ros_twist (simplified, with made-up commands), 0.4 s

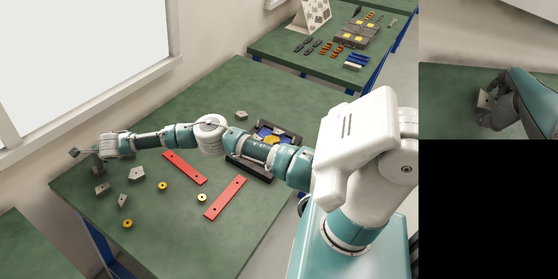R 804 -195 868, 17 18 -97, 74 -68 0, 31, tips 15 15 124, 15 79 126, 7 44 74, -10 40 66, -22 39 60. Base. Camera 177 309 1696, 26 -67 -69, -92 -38 2

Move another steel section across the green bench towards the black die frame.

twist: {linear: {x: 0.000, y: 0.000, z: 0.000}, angular: {x: 0.00, y: 0.00, z: 0.00}}
gripper: {position: 0.020}
thumb: {thumb_x: 0.000, thumb_y: 0.019, thumb_z: 0.000}
index: {index_x: 0.000, index_y: -0.022, index_z: 0.000}
middle: {middle_x: 0.000, middle_y: 0.000, middle_z: 0.000}
ring: {ring_x: 0.000, ring_y: 0.000, ring_z: 0.000}
little: {little_x: 0.000, little_y: 0.000, little_z: 0.000}
cmd_vel: {linear: {x: 0.000, y: 0.000}, angular: {z: 0.000}}
